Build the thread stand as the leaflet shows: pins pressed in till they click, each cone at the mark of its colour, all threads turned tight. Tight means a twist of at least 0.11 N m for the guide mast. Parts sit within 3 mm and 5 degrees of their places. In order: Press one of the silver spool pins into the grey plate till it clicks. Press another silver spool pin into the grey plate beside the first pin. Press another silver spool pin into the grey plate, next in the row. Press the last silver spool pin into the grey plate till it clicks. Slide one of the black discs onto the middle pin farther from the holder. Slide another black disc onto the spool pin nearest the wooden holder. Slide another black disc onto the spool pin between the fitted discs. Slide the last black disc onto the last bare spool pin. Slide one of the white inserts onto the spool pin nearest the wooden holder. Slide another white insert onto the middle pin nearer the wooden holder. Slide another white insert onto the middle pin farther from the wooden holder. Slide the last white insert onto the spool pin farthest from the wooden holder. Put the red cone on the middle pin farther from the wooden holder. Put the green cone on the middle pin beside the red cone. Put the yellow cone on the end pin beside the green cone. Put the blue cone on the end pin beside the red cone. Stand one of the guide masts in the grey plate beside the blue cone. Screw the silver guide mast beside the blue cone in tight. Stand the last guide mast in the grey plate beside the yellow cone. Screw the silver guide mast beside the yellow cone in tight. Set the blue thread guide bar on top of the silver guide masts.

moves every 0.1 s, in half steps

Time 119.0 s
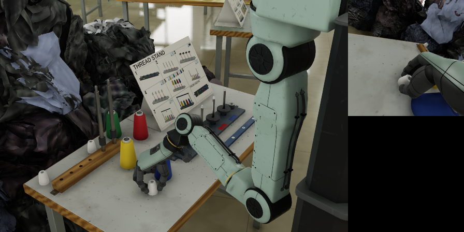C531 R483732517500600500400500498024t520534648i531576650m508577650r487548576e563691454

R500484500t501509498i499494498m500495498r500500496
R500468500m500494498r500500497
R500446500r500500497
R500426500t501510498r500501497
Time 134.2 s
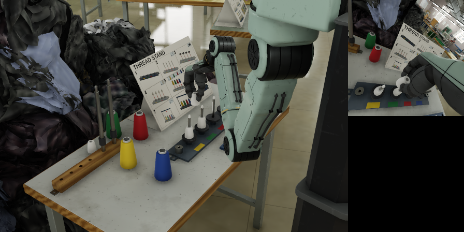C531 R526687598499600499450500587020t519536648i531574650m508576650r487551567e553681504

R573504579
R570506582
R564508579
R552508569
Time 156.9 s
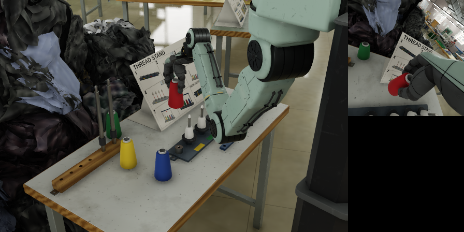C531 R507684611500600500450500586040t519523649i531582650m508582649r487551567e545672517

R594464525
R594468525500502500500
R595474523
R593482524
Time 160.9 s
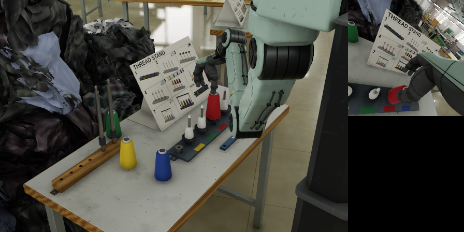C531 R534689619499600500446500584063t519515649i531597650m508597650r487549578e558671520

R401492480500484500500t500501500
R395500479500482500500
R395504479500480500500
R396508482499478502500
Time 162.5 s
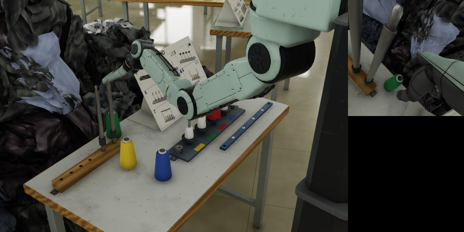C531 R444700604501600499407501538063t519515649i531597650m508597650r487549579e519655525

R464516496501496503500
R485510499
hold
hold
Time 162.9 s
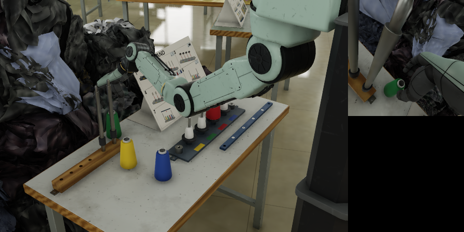C531 R441702604500600500407500537063t519515649i531597650m508597650r487549579e517653526

hold
R500512500
R502524501
R502538501
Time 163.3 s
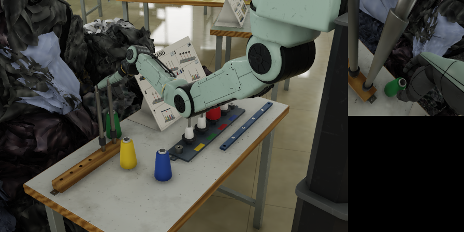C531 R441705604500600500407500537063t519515649i531597650m508597650r487549579e517654526

R502546501
R500544500
R500534500
R500524500
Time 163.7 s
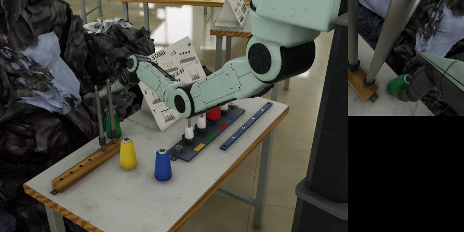C531 R441714604500600499407500537063t519515649i531597650m508597650r487549579e517654526

R501516498
R500506500
hold
R500500500
hold
Rt500502500i500498500m500498500
Rt500505500i500495500m500495500
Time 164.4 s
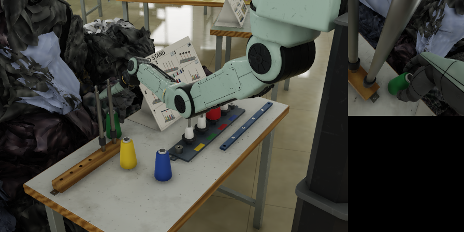C531 R441716604500600500407500537062t519516649i531597650m508596650r487549579e517654525

Rm500495500
Rt500505500i500494500m500495500
Rt500504500i500494500m500495500
Rt500504500i500494500m500495500
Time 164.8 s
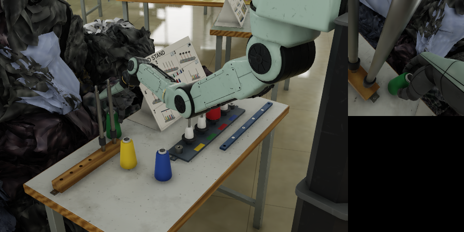C531 R441716604500600500407500537049t520521649i531589650m508590650r487549579e517654525

Rt500504500i500493500m500495500
Rt500505500i500493500m500495500
Rt500500499i500498500m500495500
Rt500502499i499497499m500499500
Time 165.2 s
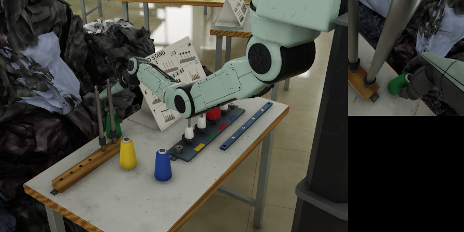C531 R441716604500600500407500537043t519522649i531584651m508584650r487549579e517654525

Rt501509499i499495499m500498499r500500499
Rt501515498i499493498m500496498r500500496
R500498500t501518497i499491498m500494498
R500486500t501516497r500500496
R504468500t501511498i499493499m500496499r500500497
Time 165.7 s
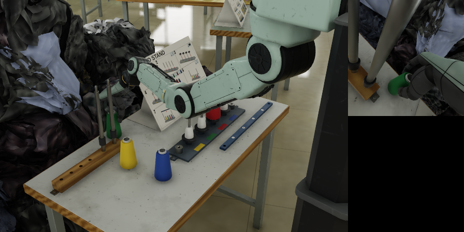C531 R441715604500600500407500537040t519525649i531583650m508584650r487549575e517654525

R521450499500502500500t501511498r500500497
R541440497500506500500t501512498i499492498r500501497
R563436499500510500500t501514498i499491498m500495498r500501497
R577438496500514500500t501515497m500494498r500501497
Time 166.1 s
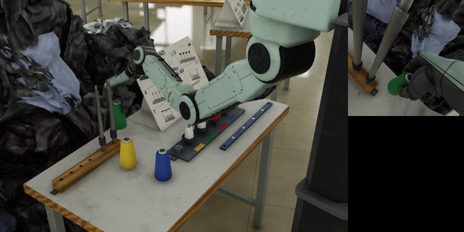C531 R450702604500600500409499541040t519524649i531583650m508584650r487549571e522660523

R585442498498516499500t501516497i499491498r500501497
R589448498498516499500
R591452499498516499500r500501498
R592456497497518496500
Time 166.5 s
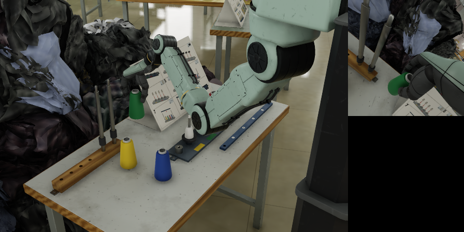C531 R469691603499600501415499552040t519525649i531583650m508584650r487551568e531666519

R594458498497520496500
R596460499498520499500
R598464500498518499500
R599466500498518499500
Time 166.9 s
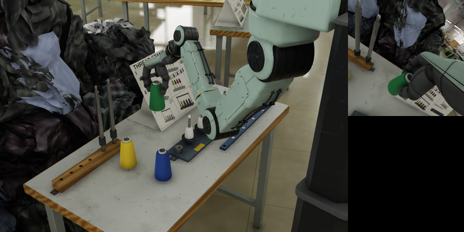C531 R489682603499600500423499564040t519525649i531583650m508584650r487551567e540670518

R600470499498518499500
R600474499499518497500
R601476501499518497500
R601482501498516499500
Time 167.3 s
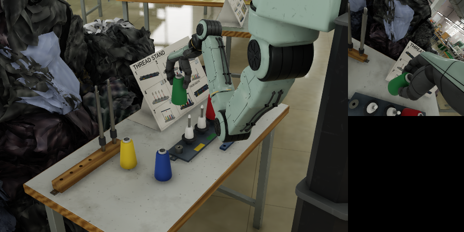C531 R511676603499600501433499574040t519525649i531583650m508584650r487551567e548672517

R597492501498512499500
R586502501499510497500
R559510501499508497500
R531518499
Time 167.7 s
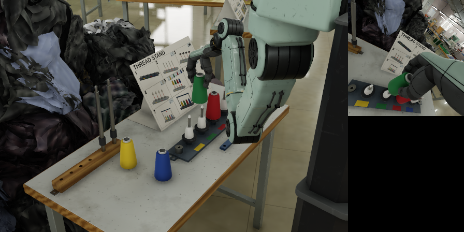C531 R529676603499600500439500579040t519525649i531583650m508584650r487551567e556674516

R512514499
hold
hold
R502508501
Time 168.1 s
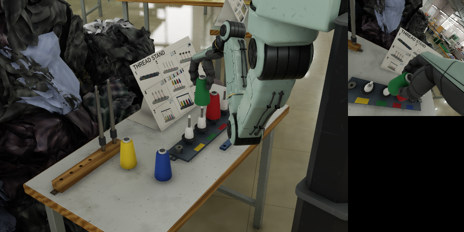C531 R531678603500600500439500579040t519525649i531583650m508584650r487551567e557674515

R502518501499500502500
R503526499t502516497r500501500
R503532499502500501500
R500548500
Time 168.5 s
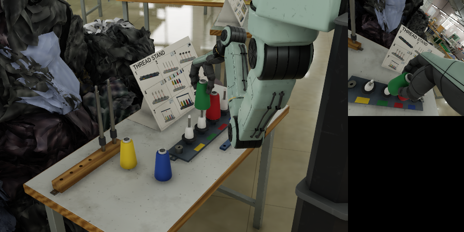C531 R531683603499600500439500579040t519525649i531583650m508584650r487552567e557676512

R498564499
R498570499
R501568498
R501554498
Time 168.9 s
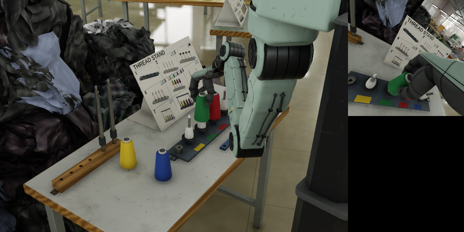C531 R531698603499600500439500579040t519525649i531583650m508584650r487552567e558680506

R500534500
R500522500
R500514500
R500506500
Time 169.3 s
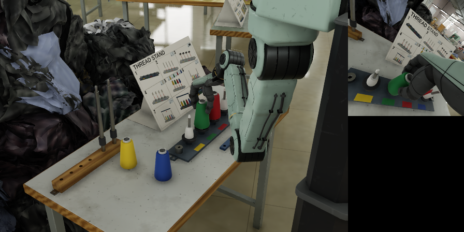C531 R531704603499600500439500579040t519525649i531583650m508584650r487552567e558681503

hold
hold
R501496498
R499496497
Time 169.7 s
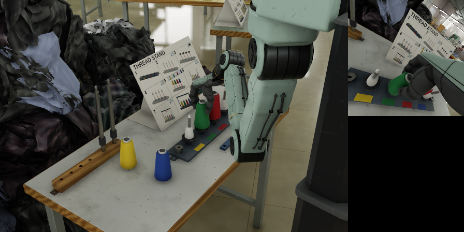C531 R531704603499600500439499579040t519525649i531583650m508584650r487552567e558681503

R499498497
hold
R501500498
R501502498
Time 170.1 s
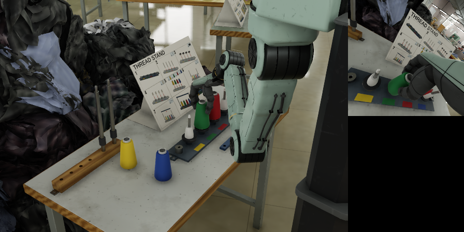C531 R531704602499600500439499579040t519525649i531583650m508584649r487552567e558681503

hold
R500500500
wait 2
R500500500t501508499i499495499m500497499
Rt500499500i500499500m500499500
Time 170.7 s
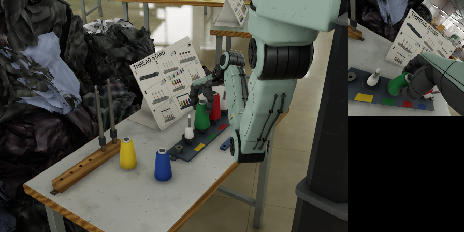C531 R531705602499600500439499579041t520524649i531584650m508584650r487552567e558682503

Ri500501500m500501500
R500496500
R500494500t500500499i500501500m500502500
R500490500t500499500i500501500
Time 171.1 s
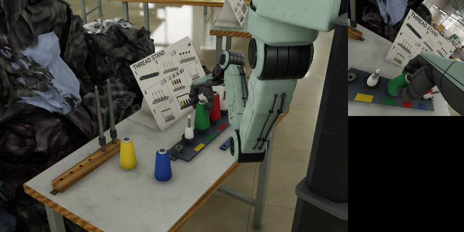C531 R531704602499600500439499579044t519522648i531585651m508586650r487552567e558681503

R500480500t500495500i500505500m500505500r500500501
R498470499t500493500i500510499m500508500r500498505
R498456499t500493500i500511499m500510500r500499506
R495448496t500496500r500499506
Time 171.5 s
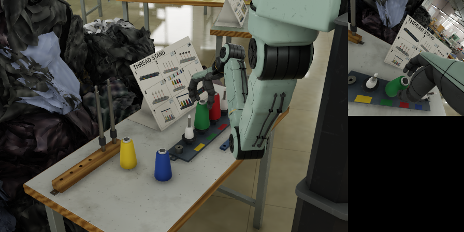C531 R531696602499600501439499579061t519515649i531596650m508595650r487551573e557680505

R478456485t500499500i499503500r500499506
R457470473r500498505
R436484458r500498504
R421496447
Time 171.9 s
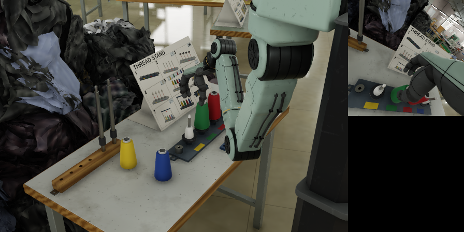C531 R520690595499600501439499579063t519515648i530597650m508597650r487548579e554681504

R416504443
R416508445r500500501
R417510445
R417512445498498499500
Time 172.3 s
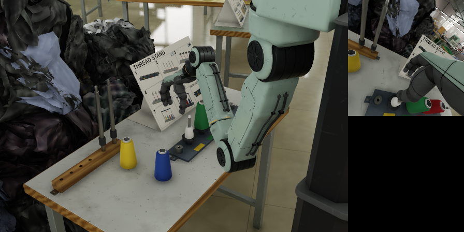C531 R501692583500600500439500579063t519515648i530597650m508597650r487548580e548684496

R416512445
R416514445
R417514445
R417514445
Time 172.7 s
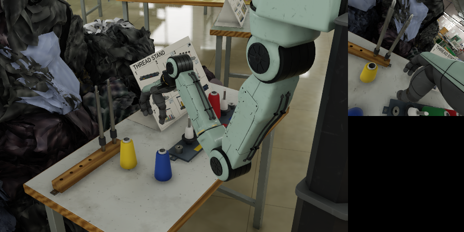C531 R483695571500600500439500579063t519515648i530597650m508597650r487548580e542685489

R417516445
R418518444
R423518448500498500500
R433518455
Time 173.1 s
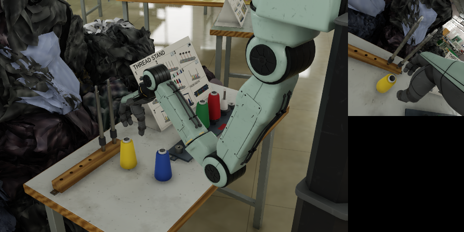C531 R465699559501600500438501579063t519515648i530597650m508597650r487548580e537686484

R453518469
R474516481
R488510492
hold
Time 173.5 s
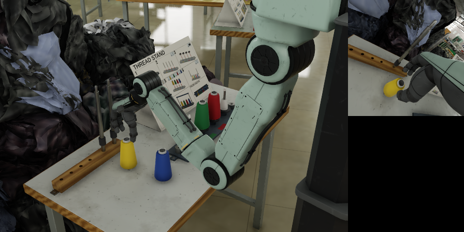C531 R460702555501600500438500578063t519515648i530597650m508597650r487548580e536686482

hold
R502510501
R500524500
R500536500
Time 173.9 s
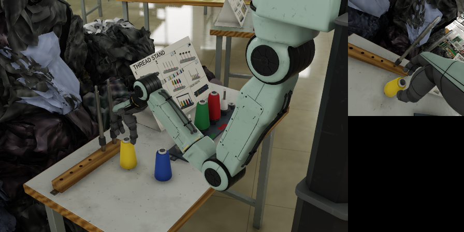C531 R460705555500600500438500578063t519515648i530597650m508597650r487548580e537686481

R500544500
R500544500
R500536500
R500524500
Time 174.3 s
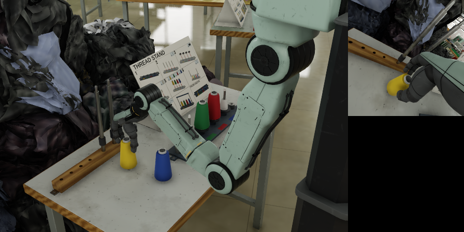C531 R460713555501600500438501578063t519515648i530597650m508597650r487548580e539687479

R503516499
R500508500
R500502500
hold
hold
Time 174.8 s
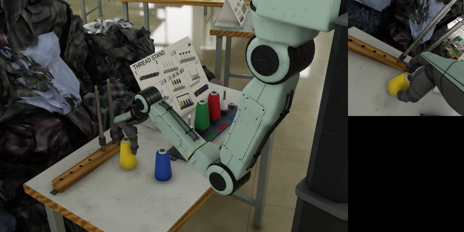C531 R460715555500600500438500578063t519515648i530597650m508597650r487548580e540688478

Rt500502500i500498500m500498500
Rt500505500i500495500m500495500
Rt500505500
Rt500505500i500495500m500495500
Rt500504500i500495500m500495500
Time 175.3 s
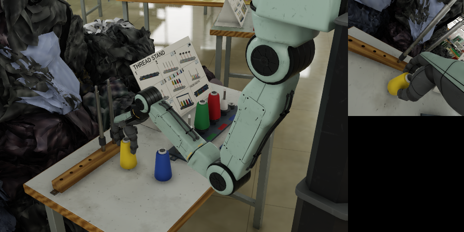C531 R460715555500600500438500578053t519520648i530592650m508592650r487548580e540688478

Rt500504500m500495500
Rt500503500i500496500m500495500
Rt500504500i500496500m500495500
Rt500504500i500496500m500495500
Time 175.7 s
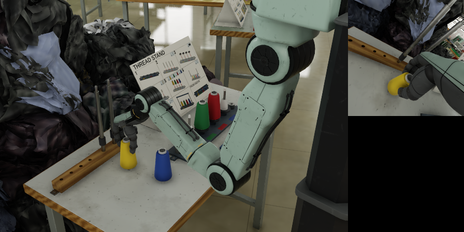C531 R460715555500600500438500578043t519524649i530586650m508585650r487548580e540688478

Rt500499500i500499500m500501500
Rt500505499i500499500m500498499r500500499
Rt501511498i500496499m500495498r500500497
R500498500t501516497i500493499m500492498r500500496
R500484500r500500496
R502468501i499493499m499491498r500500496
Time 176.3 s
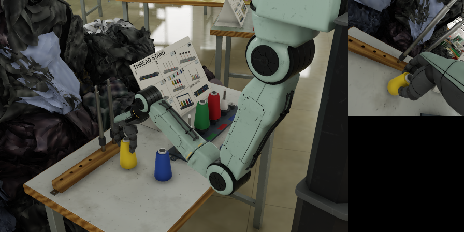C531 R460714555500600500438500578040t520526648i531585650m508585650r487548576e540688478

R510444507t501515498r500500497
R523426513r500500497
R538418522t501515497r500501497
R554422530
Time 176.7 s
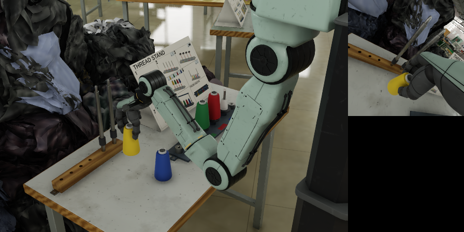C531 R464702557500600500438500578040t520526649i531585650m508584650r487548572e537686483

R569430537r500501497
R575436542
R579444544498502499500
R581450543t500515497r500502499
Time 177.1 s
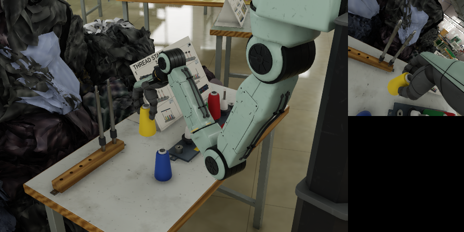C531 R481686567500600500438500579040t520526649i531585650m508584650r487549569e539684491

R585458545
R587462545
R590468545
R590472545
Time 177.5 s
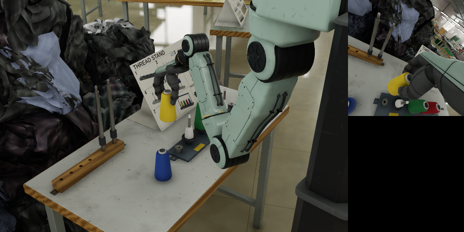C531 R500677576500600500439500579040t520526649i531585650m508584650r487551568e544681500

R585484540
R576494536501502498500
R552508525
R529516514
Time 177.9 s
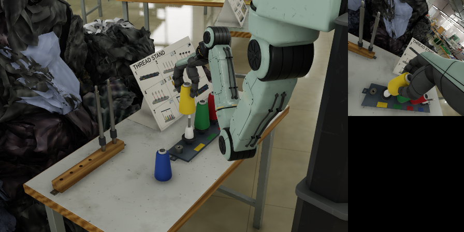C531 R516676584500600500439500579040t520526649i531585650m508584650r487551568e550680504

R511512505
hold
hold
R499508497
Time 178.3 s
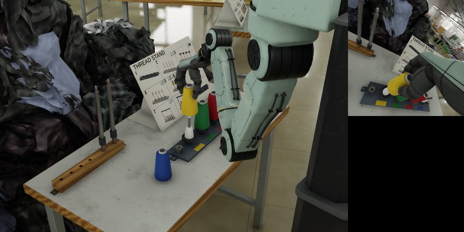C531 R517678585500600500439500579040t520526649i531585650m508584650r487551568e551681504

R499518497
R498526499
R500532500
R500548500
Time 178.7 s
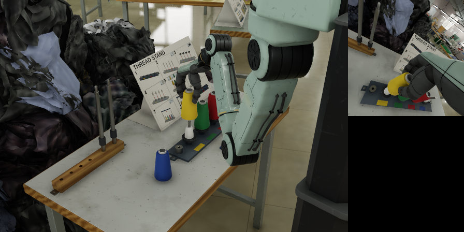C531 R517683585500600500439500579040t520526649i531585650m508584650r487551568e552682500

R501564498
R501572498
R500568500502500501500
R500554500t499514497i499493498m501492497r500501499
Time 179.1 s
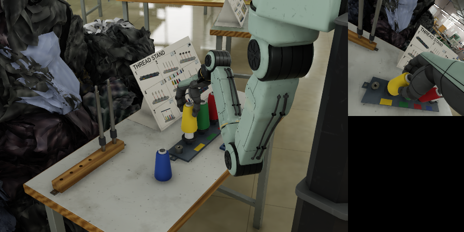C531 R517698585500600500439500579040t520526649i531585650m508584650r487551568e553686492

R501536498
R500520500
R500514500
hold
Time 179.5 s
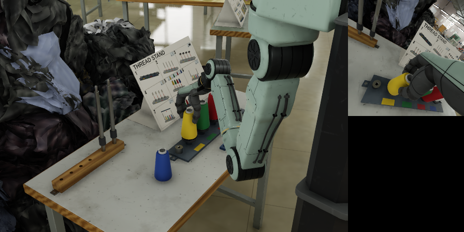C531 R517704585500600500439500579040t519526648i531584649m509584650r487552567e554687489

hold
R500500500
hold
Rt501511498i499495499m500494498
R500502500t500504500i500498500m500498500
Rt500499500i500501500m500501500
R500500500
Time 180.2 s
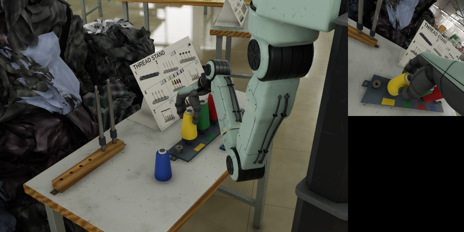C531 R517704585500600500439500579043t519524649i531586650m509585650r487552567e554687489

R500498500i500501500m500501500
R500496500t500499500i500501500m500501500
R500490500t500497500i500503500m500503500
R500478500t500493500i500507500m500508500r500498503
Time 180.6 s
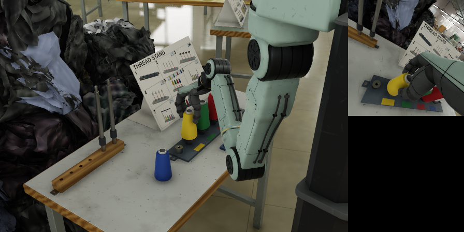C531 R517703585500600500439500579047t519522649i531588650m509588650r487552567e554687489

R500468500t500492500i500510500m500510500r500497507
R499456497i500507500r500497508
R495448491t501498500r500498508
R484454473
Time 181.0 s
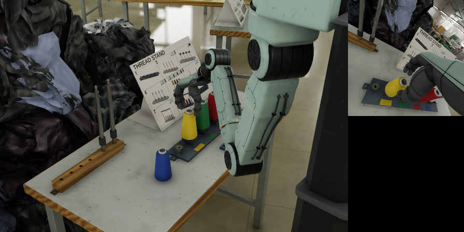C531 R516693583500600501439499579062t519515649i531596650m509597650r487548577e553685493

R471468449r500500503
R460482426r500500502
R453494412498498499500
R452506409
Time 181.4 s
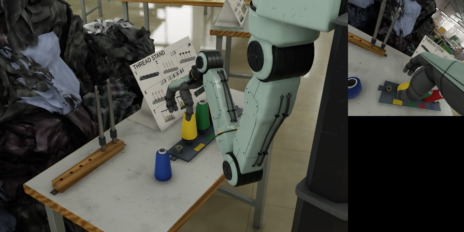C531 R507690566501600501439500579062t520515649i531596650m509597650r487548580e551688485

R452514409
R452522409499498502500
R453528412
R457534418
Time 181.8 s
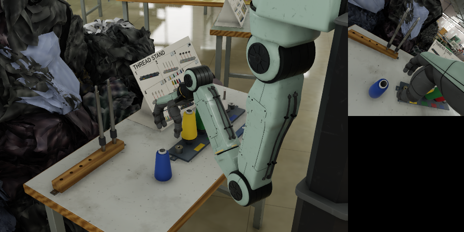C531 R497695547500600501438499579062t520515649i531596650m509597650r487548580e553691469

R463536429
R474534452
R486528473497498501500
R494516488
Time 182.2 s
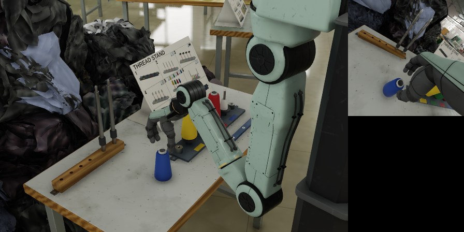C531 R492702537500600500438500578062t520515649i531596650m509597650r487548580e558692460

hold
hold
hold
R500512500
R499524502
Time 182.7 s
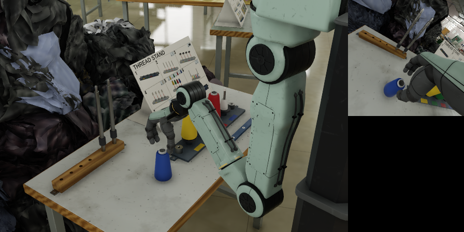C531 R492703537500600500438500578062t520515649i531596650m509597650r487548580e559692459

R500536500
R500544500
R500544500
R500536500
